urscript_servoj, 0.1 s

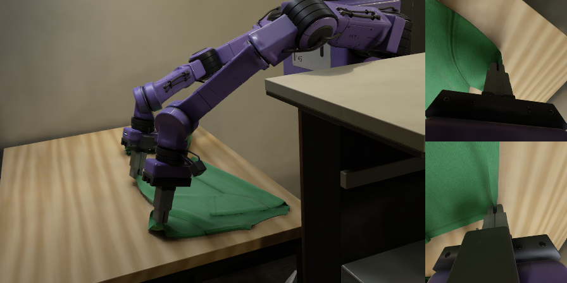R joints 69 15 103 63 -97 -85 -30, 655 -59 31, 30 7 -95, 93 20 31, 5. L joints 109 21 32 69 -52 -47 -29, 669 250 43, 31 7 -95, 93 20 31, 2. Torso joints 743. Base. Camera 870 1194 526, -32 -89 -32, -93 36 -8
servoj([1.1956, 0.2626, 1.8007, 1.0927, -1.6979, -1.4850, -0.5239]) # right
rq_move(243) # right
servoj([1.8983, 0.3581, 0.5514, 1.2098, -0.9103, -0.8160, -0.5073]) # left
rq_move(249) # left
set_torso([0.743])
set_base([0.000, 0.000, 0.0000])

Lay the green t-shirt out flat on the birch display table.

servoj([1.1992, 0.2866, 1.7964, 1.1392, -1.6879, -1.5020, -0.4967]) # right
rq_move(240) # right
servoj([1.9916, 0.3763, 0.5204, 1.3263, -0.9217, -0.8138, -0.4564]) # left
rq_move(255) # left
set_base([0.000, 0.000, -0.0001])
